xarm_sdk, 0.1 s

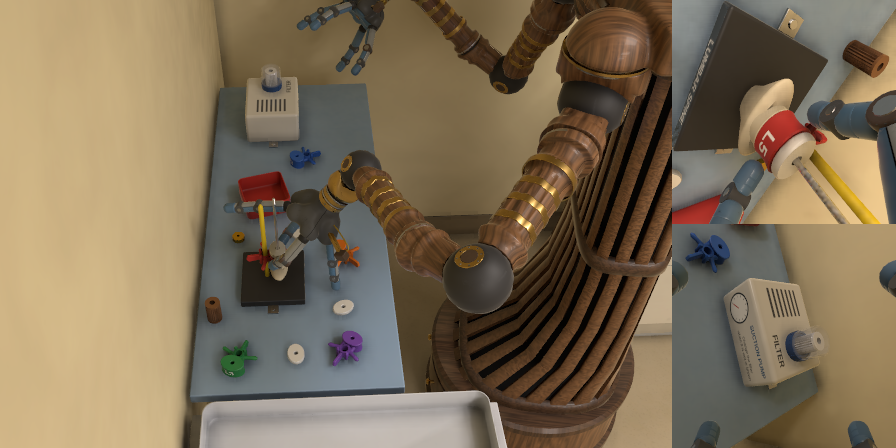R 646 -328 199, 63 59 -50, 73 -66 16, 195, tips 0 -110 179, 109 0 179, 0 109 179, -109 0 179. L 674 323 93, 61 11 -79, 4 98 17, 62, tips 0 40 179, 146 0 158, 0 -41 179, -146 0 157. Base. Camera 413 1451 1328, 9 -70 -71, -99 -12 0
right.set_servo_cartesian([645.9, -327.6, 199.2, 162.8, -58.3, 62.8])
right.set_gripper_position(850)
right.move_thumb(0.0, -109.6, 178.9)
right.move_index(109.4, 0.0, 179.0)
right.move_middle(0.0, 109.4, 179.0)
right.move_ring(-109.4, 0.0, 179.0)
left.set_servo_cartesian([674.2, 323.3, 92.6, 167.5, 36.2, 170.2])
left.set_gripper_position(268)
left.move_thumb(0.0, 40.5, 178.6)
left.move_index(145.7, -0.1, 157.9)
left.move_middle(-0.1, -40.8, 179.0)
left.move_ring(-146.0, 0.1, 157.3)
base.move(0.0, 0.0, 0.0)

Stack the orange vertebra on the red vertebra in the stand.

right.set_servo_cartesian([646.1, -327.6, 199.1, 162.9, -58.3, 62.7])
left.set_servo_cartesian([673.3, 323.4, 104.6, 167.5, 36.2, 170.2])
left.set_gripper_position(269)
left.move_thumb(0.0, 40.0, 178.4)
left.move_index(145.1, -0.1, 158.4)
left.move_middle(-0.1, -41.5, 178.9)
left.move_ring(-146.3, 0.1, 157.1)
